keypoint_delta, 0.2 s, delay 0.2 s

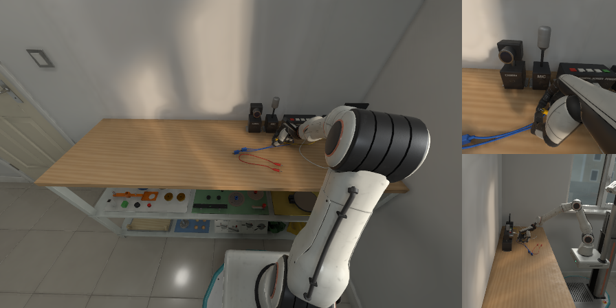R 240 592 688, -48 86 15, 32 1 95, 0, tips 25 54 154, 27 72 155, 9 64 89, -14 61 80, -31 60 73. Base. Camera 614, 0 71 71, 100 0 0

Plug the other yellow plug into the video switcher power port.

R505507483499499474490499476t500506498i501496498m500499501r499500500l501499500 B500500500
